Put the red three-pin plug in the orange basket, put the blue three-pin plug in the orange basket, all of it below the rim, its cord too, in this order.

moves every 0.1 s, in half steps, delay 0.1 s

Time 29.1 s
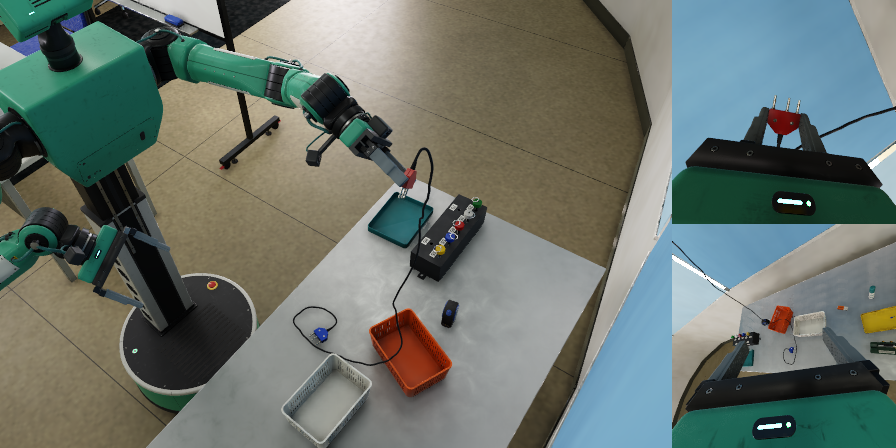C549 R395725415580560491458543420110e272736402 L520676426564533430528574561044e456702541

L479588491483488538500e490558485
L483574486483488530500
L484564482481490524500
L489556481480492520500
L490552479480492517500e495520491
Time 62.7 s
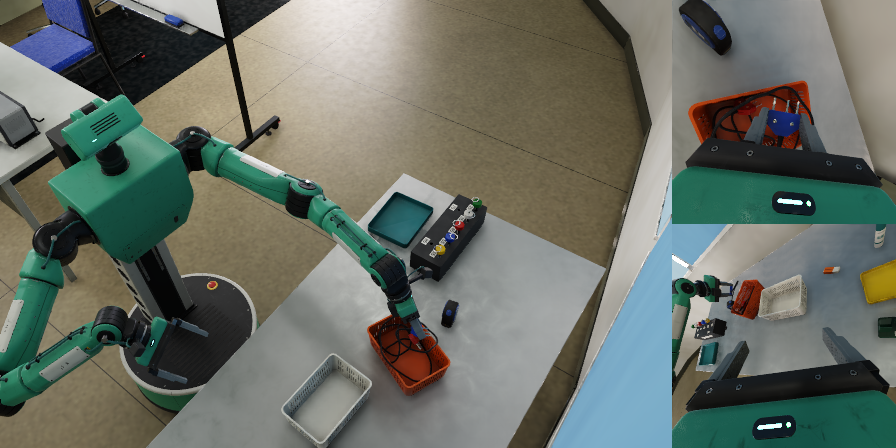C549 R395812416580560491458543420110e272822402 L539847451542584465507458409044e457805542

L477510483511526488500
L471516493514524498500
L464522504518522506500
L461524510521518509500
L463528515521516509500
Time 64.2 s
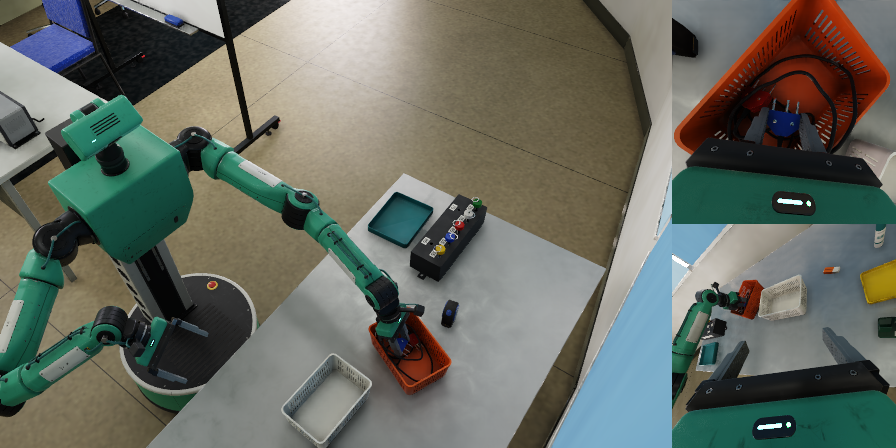C549 R395812416580560491458543420110e272822402 L528872454528593476453491412044e454813539

L500504506500502500500
L498500504
hold
hold
hold
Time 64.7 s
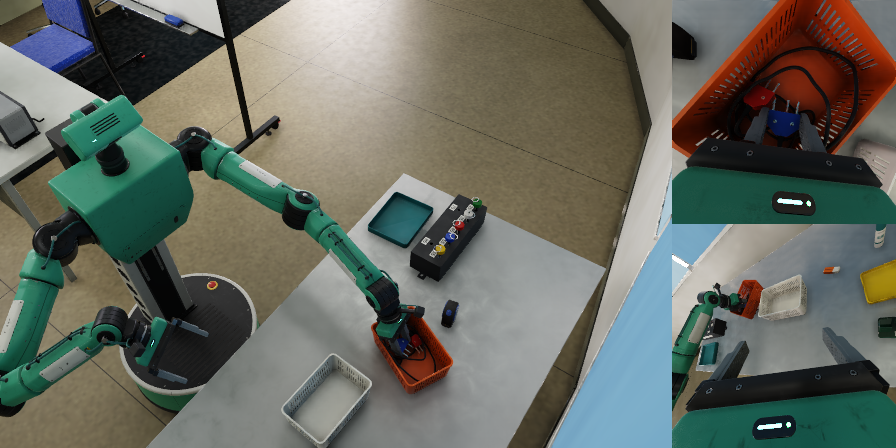C549 R395812416580560491458543420110e272822402 L529873454528593475450492414044e454814540

hold
L495498504
L494496505
hold
hold
L497498503
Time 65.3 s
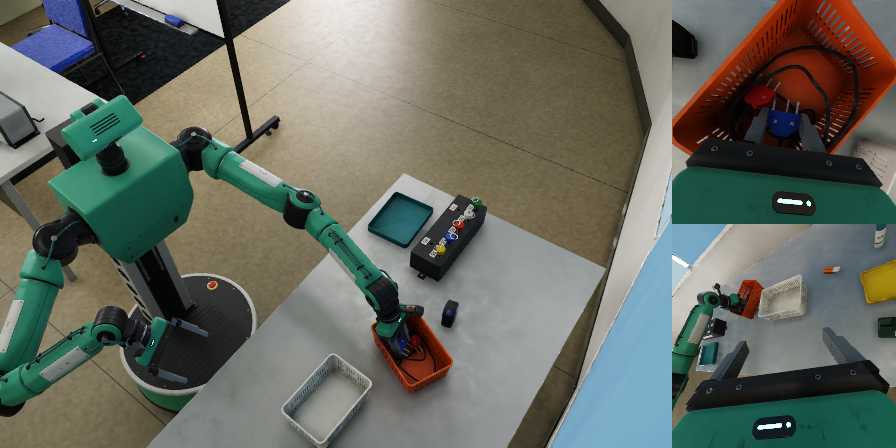C549 R395812416580560491458543420110e272822402 L528873454528593475450492414044e454815541

hold
L497498503500500500514
hold
hold
hold
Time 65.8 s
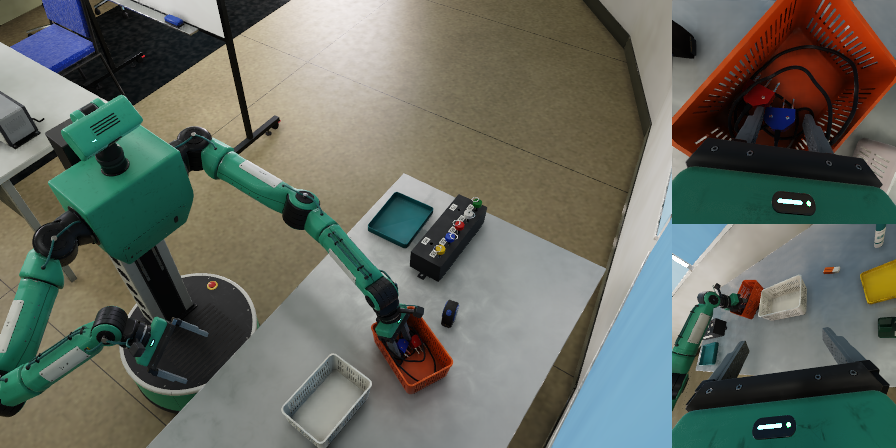C549 R395812416580560491458543420110e272822402 L528873454528593475450492414058e454815540

L494486508
L488466513
L484450519
L481444518
L480438520
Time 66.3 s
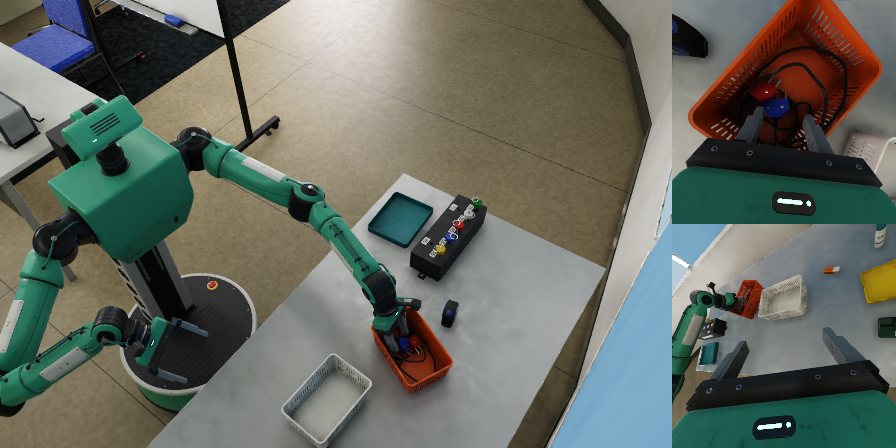C549 R395812416580560491458543420110e272822402 L526866457529593475450492414058e458814547

L477426522
L478414529497500497500e525468547
L484404540492498491500
L493398551488496486500
L500394555484496482500
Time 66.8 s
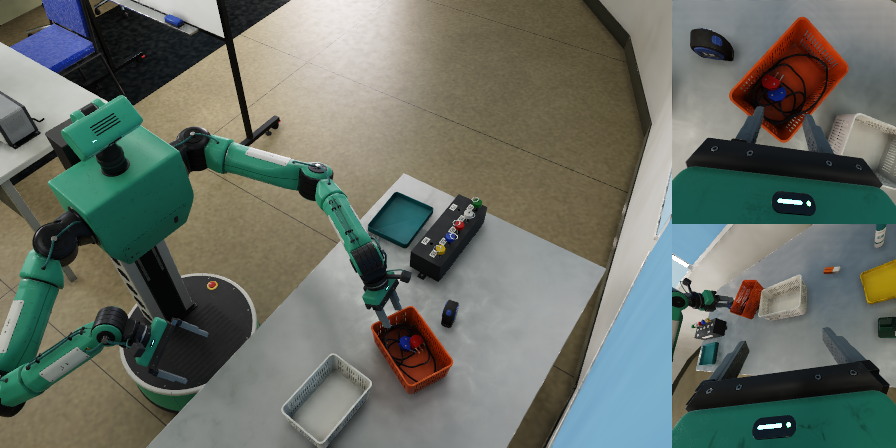C549 R395812416580560491458543420110e272822402 L521843464534590472451491413058e465807562

L505396556482496479500
L508400556483496477500
L505416549486496480500
L503438534490496485500
L503462521494498490500
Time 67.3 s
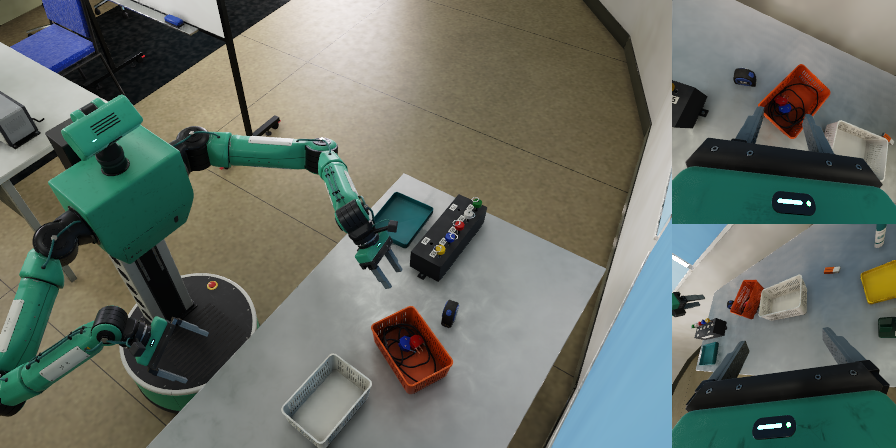C549 R395812416580560491458543420110e272822402 L522818478552577461452488413058e470802584

hold
hold
L498498501
hold
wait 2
L500498500
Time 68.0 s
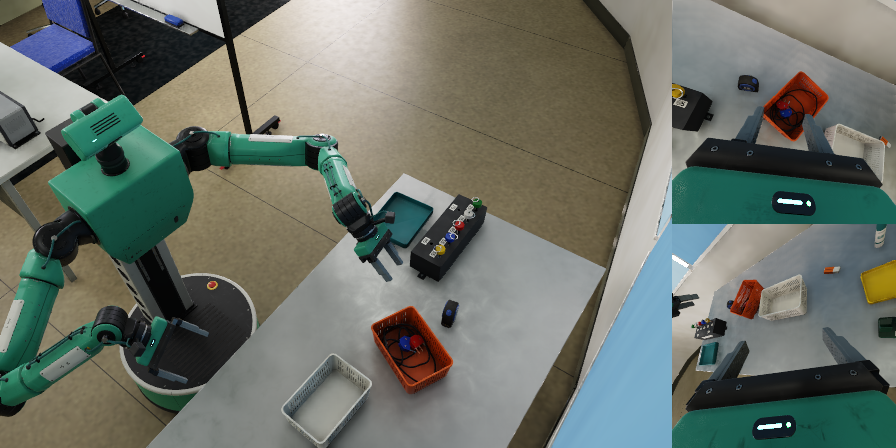C549 R395812416580560491458543420110e272823402 L523815480554574460452488413058e470801588

hold
hold
hold
hold
hold
